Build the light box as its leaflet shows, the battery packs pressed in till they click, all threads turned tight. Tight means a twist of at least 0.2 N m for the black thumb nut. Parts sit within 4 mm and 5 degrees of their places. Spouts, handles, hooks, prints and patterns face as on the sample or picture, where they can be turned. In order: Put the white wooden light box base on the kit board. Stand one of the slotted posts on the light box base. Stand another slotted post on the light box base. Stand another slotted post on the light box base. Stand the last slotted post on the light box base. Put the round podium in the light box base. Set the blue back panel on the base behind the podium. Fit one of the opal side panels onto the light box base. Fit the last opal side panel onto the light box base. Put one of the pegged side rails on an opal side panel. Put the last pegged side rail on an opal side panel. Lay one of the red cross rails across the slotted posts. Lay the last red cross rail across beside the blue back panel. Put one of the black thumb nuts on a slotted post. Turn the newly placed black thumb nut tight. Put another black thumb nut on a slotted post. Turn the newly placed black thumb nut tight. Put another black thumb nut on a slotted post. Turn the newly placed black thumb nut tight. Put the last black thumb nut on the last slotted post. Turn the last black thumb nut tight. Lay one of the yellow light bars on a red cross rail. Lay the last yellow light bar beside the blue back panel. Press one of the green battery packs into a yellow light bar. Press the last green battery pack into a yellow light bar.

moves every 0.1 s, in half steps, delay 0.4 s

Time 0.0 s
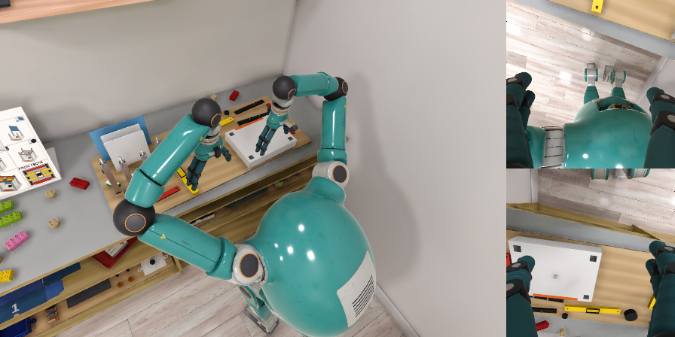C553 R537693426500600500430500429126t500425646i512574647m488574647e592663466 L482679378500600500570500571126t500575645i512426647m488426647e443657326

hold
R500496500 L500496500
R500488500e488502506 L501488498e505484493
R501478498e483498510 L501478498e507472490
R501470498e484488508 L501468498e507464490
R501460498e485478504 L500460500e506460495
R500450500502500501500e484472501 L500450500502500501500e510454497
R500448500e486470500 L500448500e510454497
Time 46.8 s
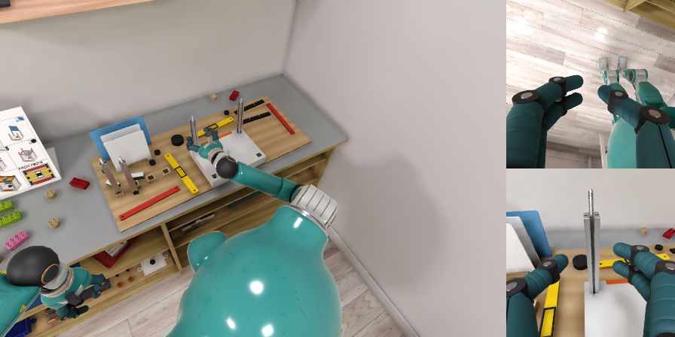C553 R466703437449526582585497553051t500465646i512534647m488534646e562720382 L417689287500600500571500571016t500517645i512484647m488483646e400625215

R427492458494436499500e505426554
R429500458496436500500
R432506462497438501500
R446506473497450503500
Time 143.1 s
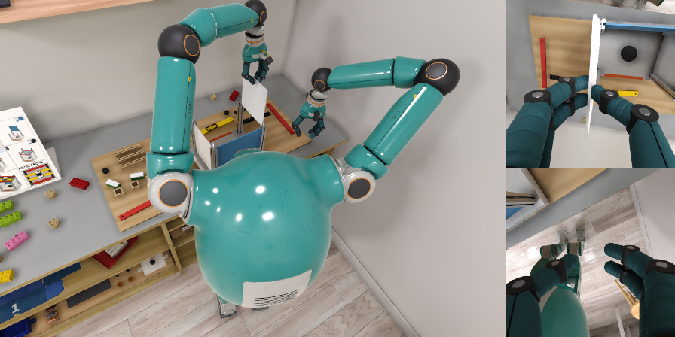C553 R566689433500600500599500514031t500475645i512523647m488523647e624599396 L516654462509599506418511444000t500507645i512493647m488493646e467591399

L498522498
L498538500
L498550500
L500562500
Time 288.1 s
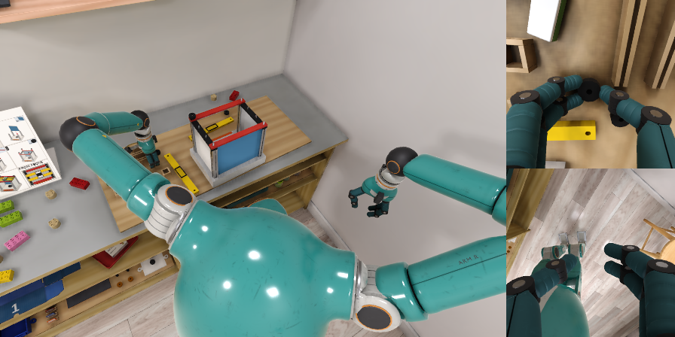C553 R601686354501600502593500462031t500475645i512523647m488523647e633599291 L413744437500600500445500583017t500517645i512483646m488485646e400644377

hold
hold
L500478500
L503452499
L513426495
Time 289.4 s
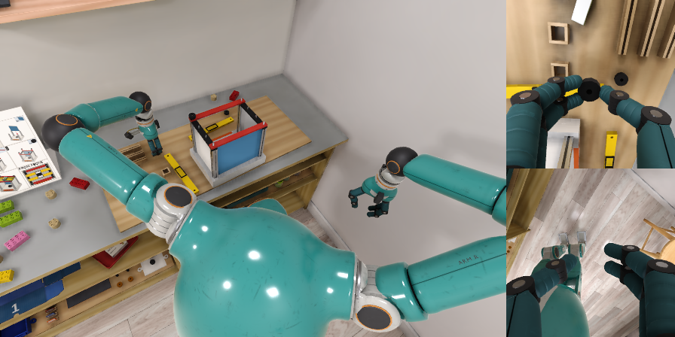C553 R601686354501600502593500462031t500475645i512523647m488523647e633599291 L422718434500600501443499582017t500517645i512483646m488485646e397634368

L606422503500482500500
L611436506497478501500
L615442512498476499500
L619452517500474500500e572484567
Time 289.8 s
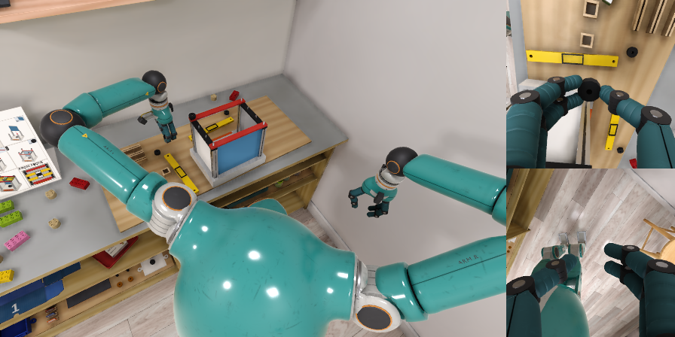C553 R601686354501600502592500462031t500475645i512523647m488523647e633599291 L439697433500600501436499577016t500517645i512483646m488485646e399631370

L622462520500472500500e583480566
L626476525500470500500
L627484527501468498500
L626500529501466498500
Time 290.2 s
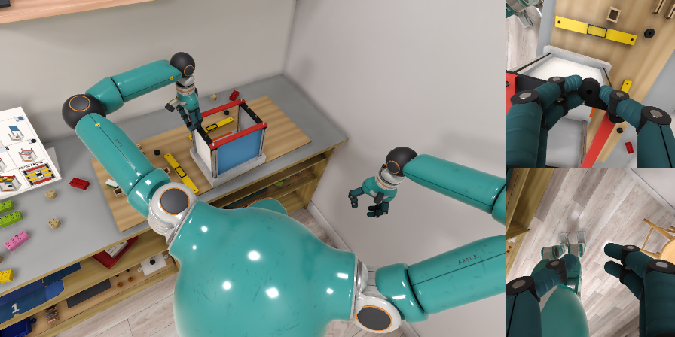C553 R601686354501600502592500462031t500475645i512523647m488523647e632599291 L462682434499600501425499566016t500517645i512483646m488485646e409628382

L624510533501466498500
L619516535501470498500
L613518534501472498500
L598516528501478498500
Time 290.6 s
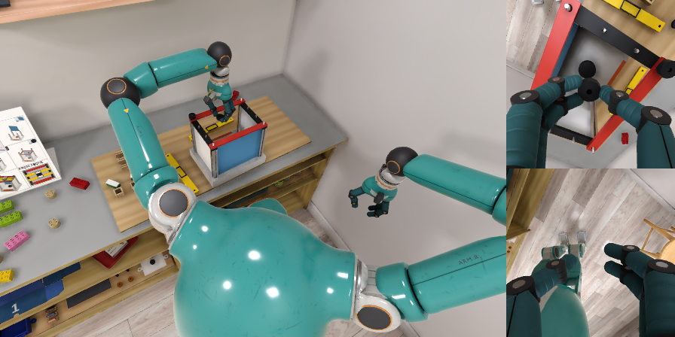C553 R601686354501600503593500462031t500475645i512523647m488523647e633599291 L489675439499600500412499548016t500517645i512483646m488485646e429625396

L578512523500486500500i500514495m500508497
L553506515
L536502509
L517500506503500499500
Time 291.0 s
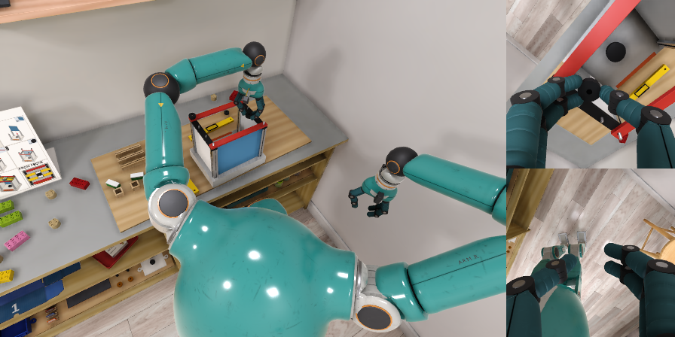C553 R601686354501600502592500462031t500475645i512523647m488523647e633599291 L515678446500600500404500527016t500517645i512483646m488485646e453627405

L504500502
hold
hold
hold
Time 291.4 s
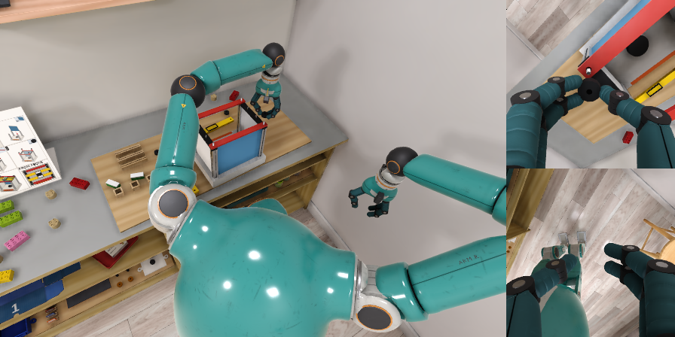C553 R601686354501600502593500462031t500475645i512523647m488523647e633599291 L528680450500600499402500520016t500517645i512483646m488485646e468629406

L500502496
L497504492498500499500
L494504490
L494504490499500497500
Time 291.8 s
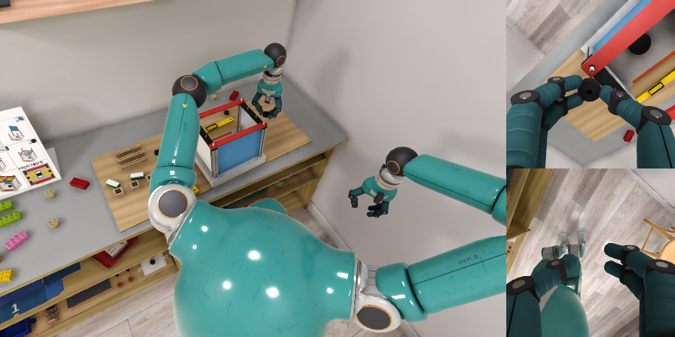C553 R601686354501600502593500462031t500475645i512523647m488523647e633599291 L528680450500600500402500520016t500517645i512483646m488485646e468629406

L496504489499500497500
L496504489498500499500
L496504491498500499500
L496506494498500499500
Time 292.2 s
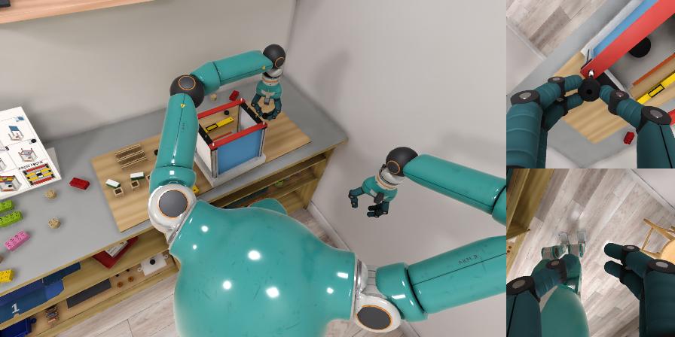C553 R601686354500600502592500462031t500475645i512523647m488523647e633599291 L528680448500600500402500520016t500517645i512483646m488485646e467629406

L498508499
L500510500
L502512501
L502512501
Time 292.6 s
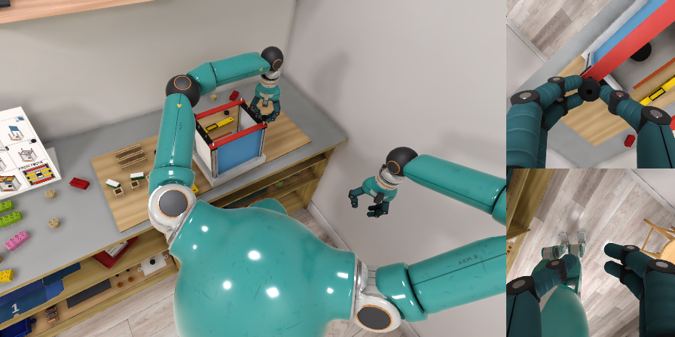C553 R601686354500600502593501462031t500475645i512523647m488523647e633599291 L527681446502600499402502520016t500517645i512483646m488485646e464629406

L500512500
L500510500
L500506500
hold
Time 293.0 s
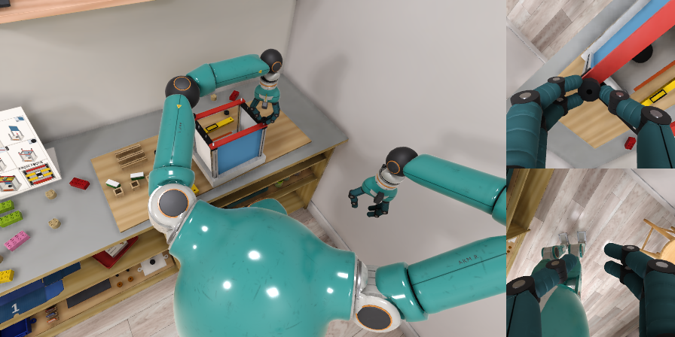C553 R601686354500600502593500462031t500475645i512523647m488523647e633599291 L527683446502600498402502520016t500517645i512483646m488485646e463630406

hold
L500504500500522500500t500484493i500515494m500509497
L500504500500548500500t500483493i500516494m500510497
L500504500499580502500
L500504500499606502500
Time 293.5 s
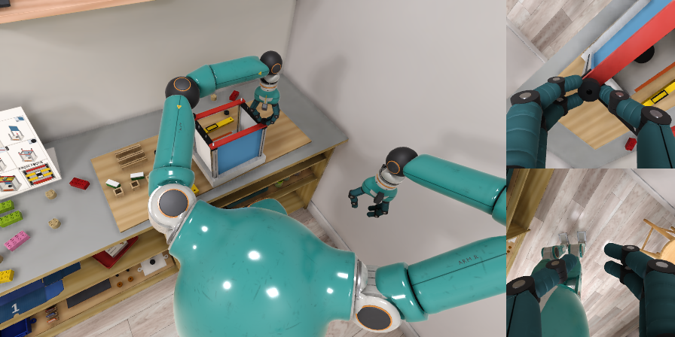C553 R601686354501600502593500462031t500475645i512523647m488523647e633599291 L527685446502600499402502520016t500517645i512483646m488485646e463631407

L502504501500618500500
L502504501500620500500
L500504500500620500500
L500504500499620502500e506502501
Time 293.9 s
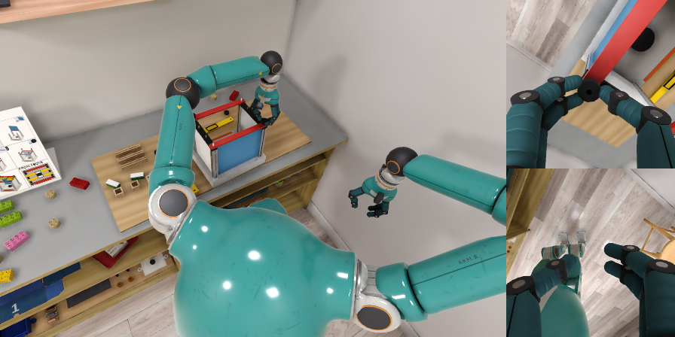C553 R601686354501600502593500462031t500475645i512523647m488523647e633599291 L527685446501600498414502551016t500517644i512483646m488485646e464632407

L500504500499620502500
L501504498500620500500
L501504498500620500500
L500504500500622500500
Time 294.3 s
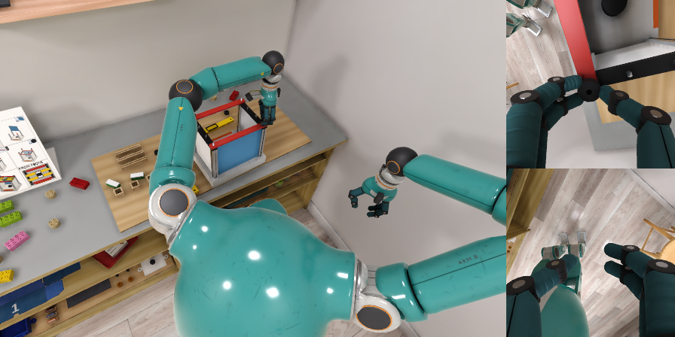C553 R601686354501600502593500462031t500475645i512523647m488523647e633599291 L527685446500600498472502596016t500517645i512483646m488485646e465634407

L500504500500622500500
L498504499500620500500
L498504499499620502500
L498504499499620502500
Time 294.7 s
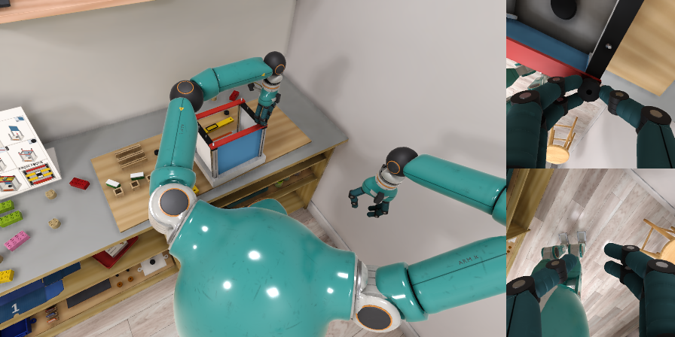C553 R601686354501600502593500462031t500475645i512523647m488523647e633599291 L527685446498600499564502577016t500517645i512483646m488485646e466634408

L500504500500620500500
L500504500500620500500
L498504499500620500500
L498504499498620499500
